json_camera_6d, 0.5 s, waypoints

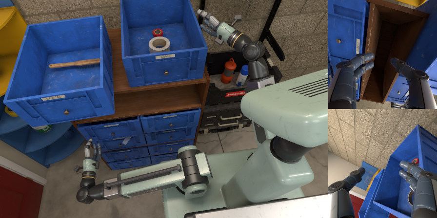R 155 -362 827, -68 -63 37, 39 11 91, 78, tips 0 -48 145, 12 47 147, -12 47 147. L -349 174 1025, -7 -80 59, -23 -56 -79, 38, tips 0 28 146, 12 -27 146, -12 -27 146. Camera 2017, -4 -55 -84
{"right": {"position": [0.155, -0.362, 0.827], "rotation": [0.619, -0.767, -0.169, 0.390, 0.113, 0.914], "gripper": 0.078, "thumb": [0.000, -0.048, 0.145], "index": [0.012, 0.047, 0.147], "middle": [-0.012, 0.047, 0.147]}, "left": {"position": [-0.349, 0.174, 1.025], "rotation": [-0.972, 0.187, 0.144, -0.226, -0.564, -0.794], "gripper": 0.038, "thumb": [0.000, 0.028, 0.146], "index": [0.012, -0.027, 0.146], "middle": [-0.012, -0.027, 0.146]}}

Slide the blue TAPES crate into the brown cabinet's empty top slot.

{"right": {"position": [0.215, -0.346, 0.923], "rotation": [0.678, -0.726, -0.119, 0.606, 0.460, 0.649], "gripper": 0.078, "thumb": [0.000, -0.048, 0.145], "index": [0.012, 0.047, 0.147], "middle": [-0.012, 0.047, 0.147]}, "left": {"position": [-0.349, 0.174, 1.025], "rotation": [-0.972, 0.187, 0.144, -0.226, -0.565, -0.794], "gripper": 0.038, "thumb": [0.000, 0.029, 0.145], "index": [0.012, -0.027, 0.146], "middle": [-0.012, -0.027, 0.146]}}
